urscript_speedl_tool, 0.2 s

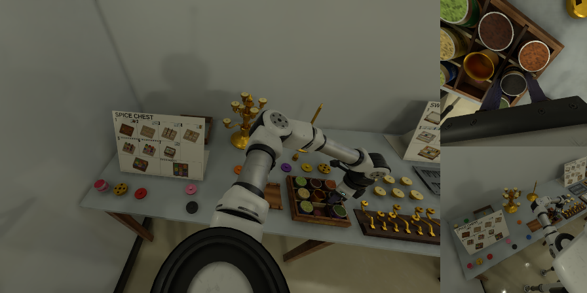R 473 640 294, -1 100 0, 79 1 61, 45. Base. Head 0 48. Camera 697, 0 74 67, 100 0 0

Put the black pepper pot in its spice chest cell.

speedl(in_tool([0.001, -0.003, 0.000, 0.00, 0.00, 0.00]), a=5)
rq_move(126)
set_base([0.000, 0.000, 0.00])
set_head([0.00, 0.00])
